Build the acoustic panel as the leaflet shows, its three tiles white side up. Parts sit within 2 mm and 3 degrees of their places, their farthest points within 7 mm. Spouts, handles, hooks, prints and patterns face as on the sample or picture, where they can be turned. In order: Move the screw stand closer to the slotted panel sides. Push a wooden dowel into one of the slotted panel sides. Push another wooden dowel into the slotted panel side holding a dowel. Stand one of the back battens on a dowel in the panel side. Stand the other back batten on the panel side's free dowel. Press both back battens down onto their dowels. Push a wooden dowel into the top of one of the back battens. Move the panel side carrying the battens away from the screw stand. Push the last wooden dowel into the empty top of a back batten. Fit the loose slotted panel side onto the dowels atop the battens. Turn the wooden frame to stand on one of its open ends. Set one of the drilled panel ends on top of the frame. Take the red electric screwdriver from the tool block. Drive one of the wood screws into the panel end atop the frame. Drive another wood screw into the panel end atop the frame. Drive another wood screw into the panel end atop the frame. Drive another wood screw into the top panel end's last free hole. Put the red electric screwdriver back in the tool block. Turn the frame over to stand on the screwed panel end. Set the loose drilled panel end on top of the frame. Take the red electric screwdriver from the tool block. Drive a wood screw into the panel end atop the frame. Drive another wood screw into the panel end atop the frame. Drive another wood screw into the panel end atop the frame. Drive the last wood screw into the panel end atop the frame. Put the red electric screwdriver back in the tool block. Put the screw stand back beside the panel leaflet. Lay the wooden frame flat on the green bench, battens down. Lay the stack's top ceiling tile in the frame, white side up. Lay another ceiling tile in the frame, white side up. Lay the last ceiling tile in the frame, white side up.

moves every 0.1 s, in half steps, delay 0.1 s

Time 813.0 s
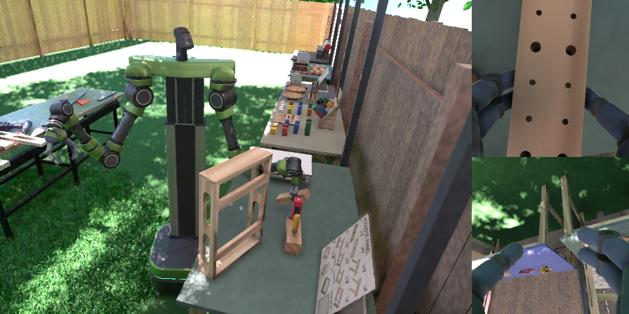C528 R319677561543582462561505579055t500463645i512535646m488536647e340706624 L601743611513599497545497589053t500534644i512464646m488464646e518715641

L549476527468458489500
L542476524467460491500
L533478520466460493500
L529480519464462492500
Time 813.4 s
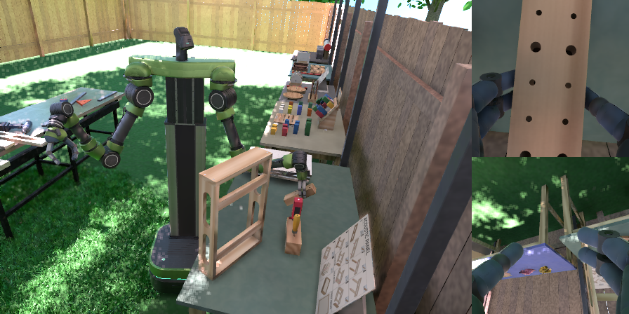C528 R319677561543582462561505579055t500463645i512535646m488536647e340706624 L609740615521597484524510596053t500534644i512464646m488464646e522714643

L522482515462462493500
L515482515461464495500t500467489
L512482513460464497500
L510484513458466496500
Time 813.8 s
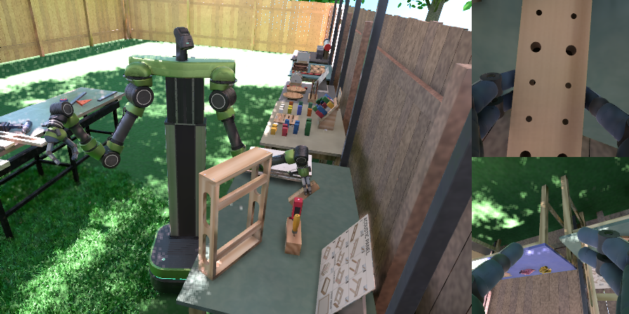C528 R319677561543582462561505579055t500463645i512535646m488536647e340706624 L613738616529591471506529596053t500534644i512464646m488464646e522714646

L508486512458466498500
L506488511457468500500
L504490510456468501500
L502492510456468501500
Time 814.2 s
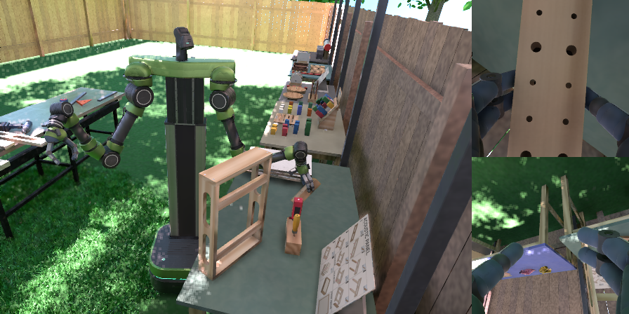C528 R319677561543582462561505579055t500463645i512535646m488536647e340706624 L615736617536583457490549587053t500534644i512464646m488464646e521715650

L501494509462474502500
L501494507476482501500
hold
hold
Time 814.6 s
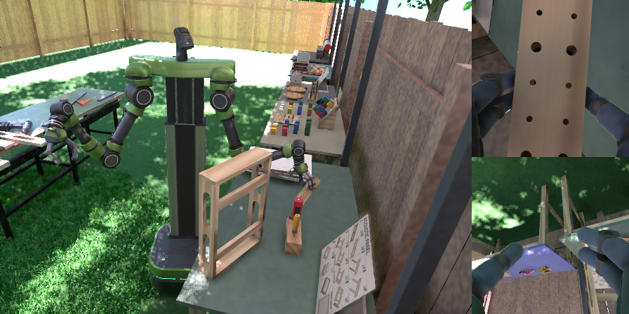C528 R319677561543582462561505579055t500463645i512535646m488536647e340706624 L615735618542574448479564574053t500535644i512464646m488464646e519716652

hold
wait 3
L497496503
hold
L495496502
